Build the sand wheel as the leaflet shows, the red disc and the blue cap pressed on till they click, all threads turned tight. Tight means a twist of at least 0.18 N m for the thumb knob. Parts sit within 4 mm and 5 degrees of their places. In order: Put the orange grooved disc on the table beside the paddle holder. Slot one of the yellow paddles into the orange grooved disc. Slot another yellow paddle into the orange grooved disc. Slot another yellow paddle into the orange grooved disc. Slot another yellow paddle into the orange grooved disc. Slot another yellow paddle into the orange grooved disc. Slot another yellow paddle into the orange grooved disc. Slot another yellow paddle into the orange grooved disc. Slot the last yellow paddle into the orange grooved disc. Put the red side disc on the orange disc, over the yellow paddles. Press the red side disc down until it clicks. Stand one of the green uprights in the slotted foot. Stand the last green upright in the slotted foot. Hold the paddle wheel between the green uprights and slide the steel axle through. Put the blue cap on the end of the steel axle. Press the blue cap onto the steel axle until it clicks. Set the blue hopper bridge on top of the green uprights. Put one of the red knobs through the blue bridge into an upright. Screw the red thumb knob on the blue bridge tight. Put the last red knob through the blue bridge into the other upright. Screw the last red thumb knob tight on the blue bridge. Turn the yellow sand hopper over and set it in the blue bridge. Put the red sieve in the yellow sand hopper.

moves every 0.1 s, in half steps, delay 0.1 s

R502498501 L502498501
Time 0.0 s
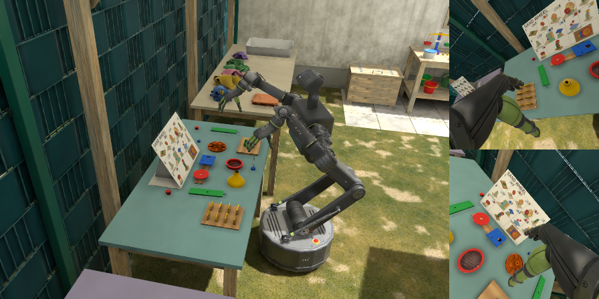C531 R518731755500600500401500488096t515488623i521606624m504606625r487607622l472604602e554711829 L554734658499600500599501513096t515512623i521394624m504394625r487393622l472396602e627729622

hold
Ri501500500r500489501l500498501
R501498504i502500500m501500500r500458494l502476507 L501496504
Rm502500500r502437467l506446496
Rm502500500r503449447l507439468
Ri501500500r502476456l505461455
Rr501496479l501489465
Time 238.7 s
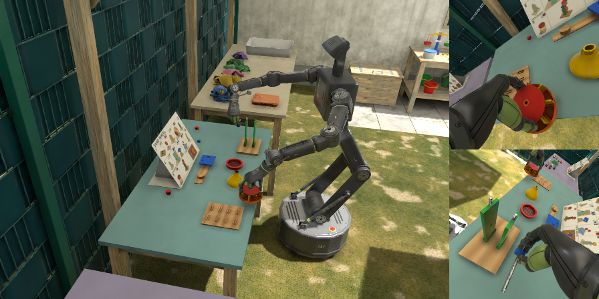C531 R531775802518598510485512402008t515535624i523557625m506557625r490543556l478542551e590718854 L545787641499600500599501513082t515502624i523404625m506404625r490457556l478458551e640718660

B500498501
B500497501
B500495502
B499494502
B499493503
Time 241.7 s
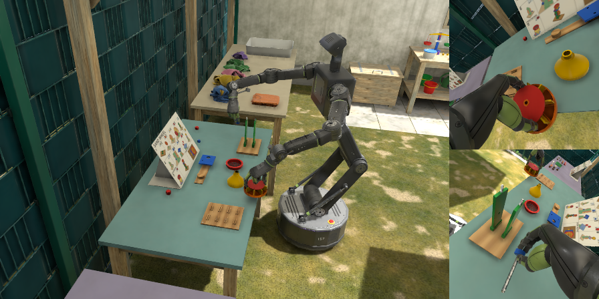C531 R531775814518598510490512401008t515535624i523557625m506557625r490543556l478542551e588718868 L552787653499600500599501517082t515502624i523404625m506404625r490457556l478458551e646718677

B500491503
B499490503
B499490503
B499490504
B499490504
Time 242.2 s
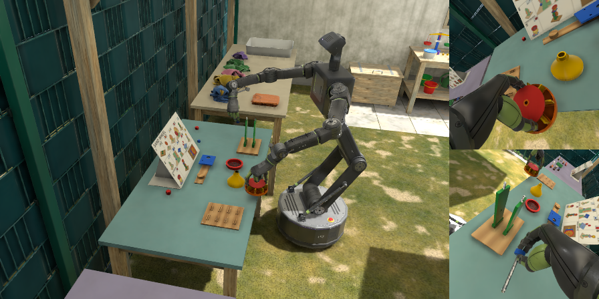C531 R531775817518598511491512401008t515535624i523557625m506557625r490543556l478542551e587718872 L553787657499600500598500518082t515502624i523404625m506404625r490457556l478458551e648718682

Lt503456495 B499489504
B499489504
B500489504
B500490504
B499490503
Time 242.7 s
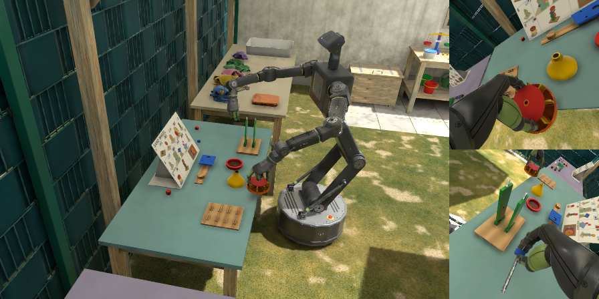C531 R531775821518598511493512401008t515535624i523557625m506557625r490543556l478542551e586718877 L556787661499600500598501520082t515502624i523404625m506404625r490457556l478458551e650718687

B499490503
B499491503
B499492504
B499492503
B500492503
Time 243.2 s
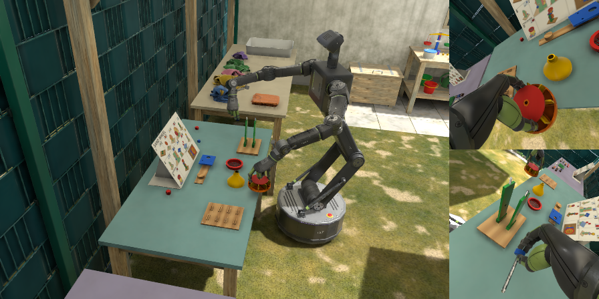C531 R530775824518598511494512401008t515535624i523557625m506557625r490543556l478542551e585718880 L558787664499600500598501521082t515502624i523404625m506404625r490457556l478458551e651718692

B500493502
B500494502
B499495502
B499496502
B500497501
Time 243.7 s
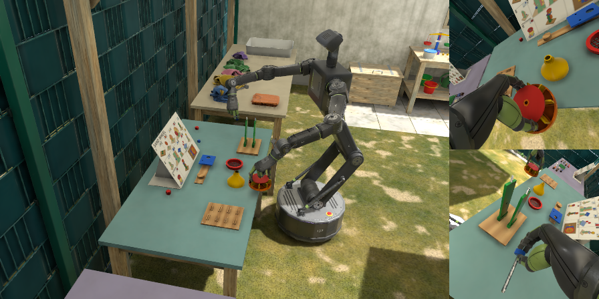C531 R530775826518598511495512401008t515535624i523557625m506557625r490543556l478542551e584718883 L559787667499600500598500522082t515502624i523404625m506404625r490457556l478458551e652718695

B500498500
hold
B500497501
B500490504
B499484506
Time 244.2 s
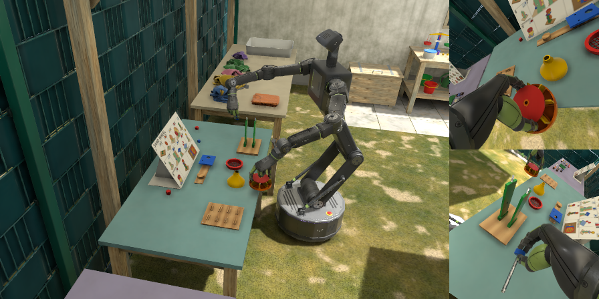C531 R530775827517598512495513401008t515535624i523557625m506557625r490543556l478542551e584718884 L559787668499600500598501522082t515502624i523404625m506404625r490457556l478458551e652718696

B499485505
hold
hold
hold
Rt502514496i499492498
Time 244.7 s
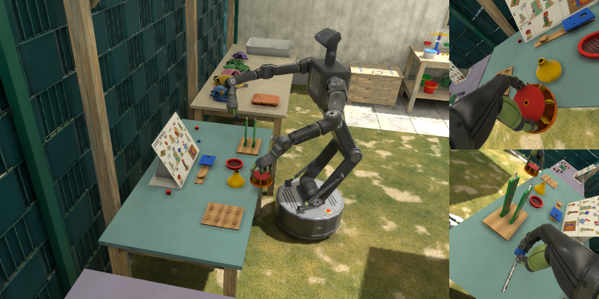C531 R530775832517598511496512401008t515535624i523557625m506557625r490543556l478542551e583718888 L560786673499600499597501523082t515502624i523404625m506404625r490457556l478458551e653718702

hold
hold
hold
hold
hold
